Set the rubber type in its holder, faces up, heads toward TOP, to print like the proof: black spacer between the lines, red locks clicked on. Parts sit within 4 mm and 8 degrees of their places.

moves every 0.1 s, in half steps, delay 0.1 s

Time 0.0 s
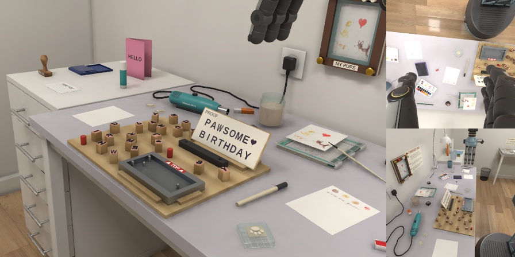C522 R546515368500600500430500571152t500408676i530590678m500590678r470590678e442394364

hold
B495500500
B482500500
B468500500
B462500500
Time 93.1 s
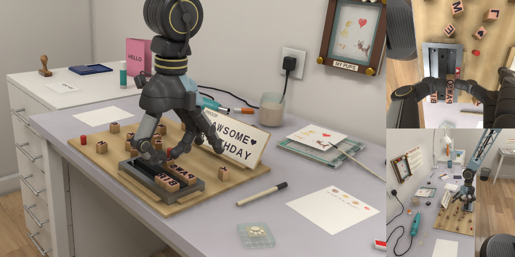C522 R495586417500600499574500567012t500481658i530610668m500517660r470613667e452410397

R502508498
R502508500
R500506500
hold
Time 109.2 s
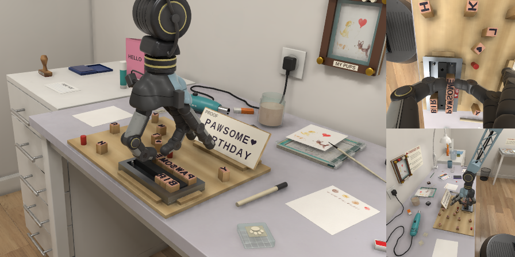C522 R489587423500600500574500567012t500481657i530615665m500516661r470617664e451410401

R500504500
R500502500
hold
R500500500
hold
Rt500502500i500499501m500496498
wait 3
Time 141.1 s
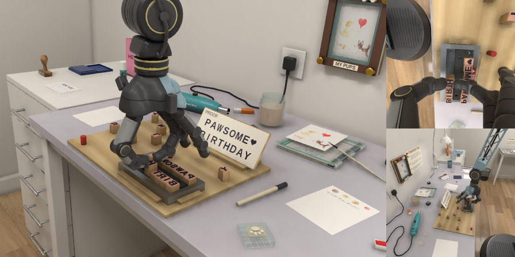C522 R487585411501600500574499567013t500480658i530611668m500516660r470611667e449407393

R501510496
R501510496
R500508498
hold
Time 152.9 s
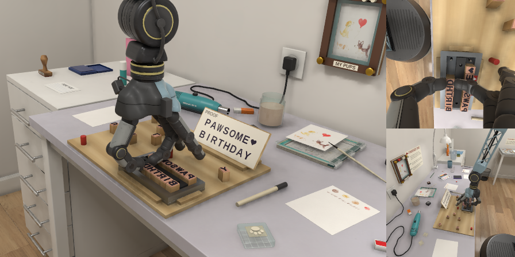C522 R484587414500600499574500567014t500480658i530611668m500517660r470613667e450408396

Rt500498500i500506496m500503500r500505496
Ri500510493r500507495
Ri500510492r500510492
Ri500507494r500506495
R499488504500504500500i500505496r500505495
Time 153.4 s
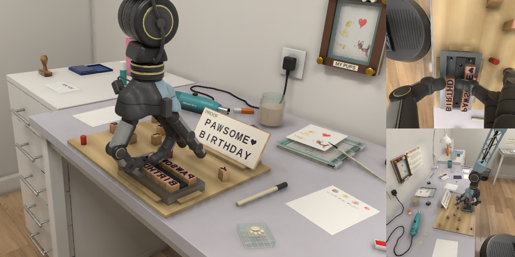C522 R484587414500600499574500567018t500478658i530620661m500519660r470620661e450408396

R500472512500512500500r500503497
R498470532500530500500
R497482556500552500500r500502498
R498492575500566500500
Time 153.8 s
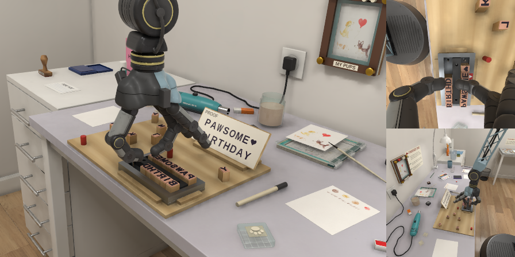C522 R484582418500600500584500554018t500478658i530624657m500520660r470624658e444405401

R498496583500572500500
R496500583500576500500
R496502583500576498500i500500499
R495500580500574498500
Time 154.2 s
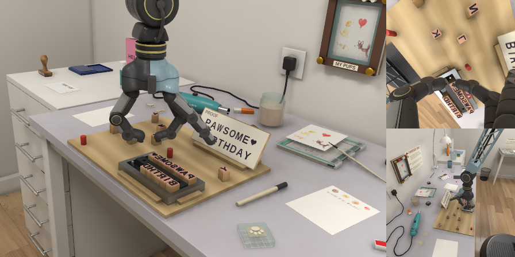C522 R484582438500600499600500494018t500478658i530624658m500520660r470624657e437408418

R497498581500574498500i500502498e462516570
R496500583500574498500
R496502585500576500500
R495500589500580500500
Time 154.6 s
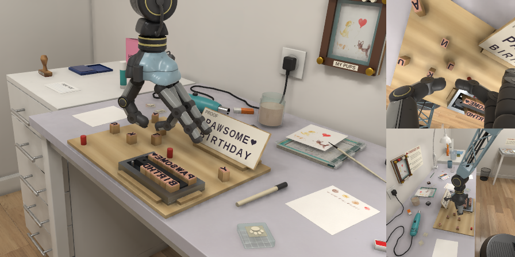C522 R483582454501600499585499447018t500478658i530622659m500520660r470625657e429412434

R497500589498582498500
R497500589498582498500
R495504589500582500500
R497508587500580500500
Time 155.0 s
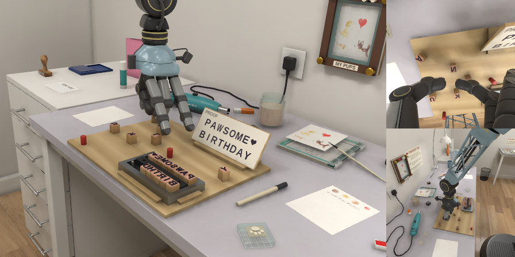C522 R482582474501600498538498407018t500478658i530623658m500520660r470625657e417420452

R497510579500572498500
R496510562500556498500
R499510538500536500500
R501508516500516500500
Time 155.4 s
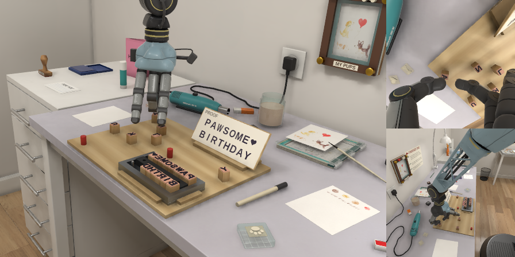C522 R482584489500600497490497401018t500478658i530623658m500520660r470625657e409429463

hold
hold
R502498500502500500500
R502500500
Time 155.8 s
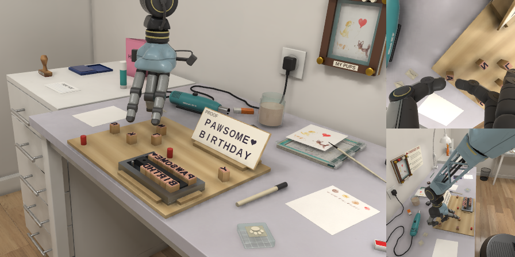C522 R482584490500600497486497401018t500478658i530623658m500520660r470625657e409429463

hold
hold
hold
R500502500
R500504500
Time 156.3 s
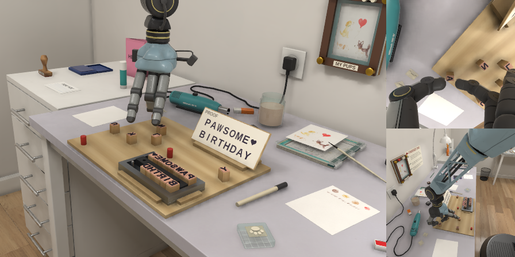C522 R482585490500600498486498401018t500478658i530623658m500520660r470625657e410429463

R500506500
R500508500
R500510500
R500510500
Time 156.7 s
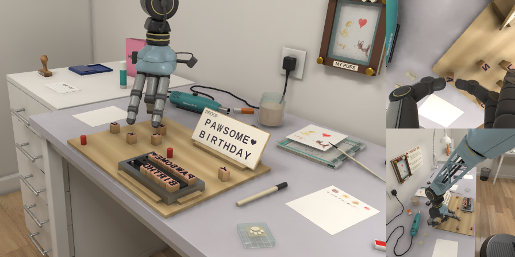C522 R482586490500600498486498401018t500478658i530623658m500520660r470625657e410430464

R498510500
R498510500
R500508498
hold
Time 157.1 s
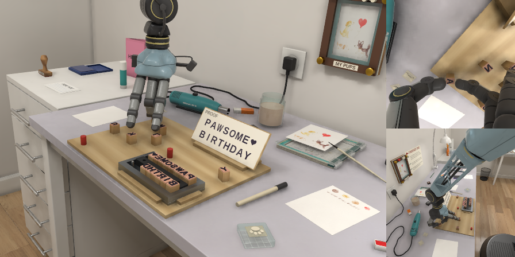C522 R482588490500600498486498401018t500478658i530623658m500520660r470625657e411431464

hold
hold
R500500500t500504500i500501498m500496500
Rt500505500m500495500
Rt500505500m500495500
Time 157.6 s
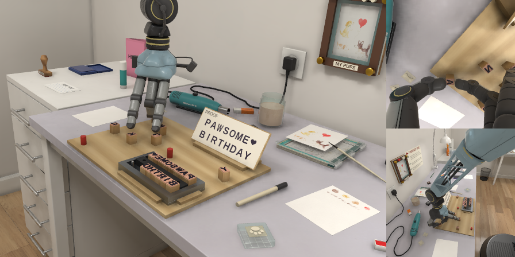C522 R482588490500600498486498401013t500481658i530621660m500517660r470625657e411432464

Rt500501500m500498500
Rt500501499i500504497m500497498r500498502
Rt500501498i500501499r500495505
R500490500t500502498i500499501m500496498r500493506
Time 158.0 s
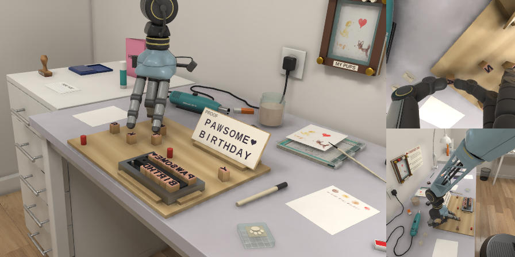C522 R482588490500600498486498401012t500481658i530621661m500516660r470622659e411431464

R500472500i500497502r500492506
R500456490500490498500i500496503r500496503
R499448473500474498500r500494504
R499458451500454500500i500495504
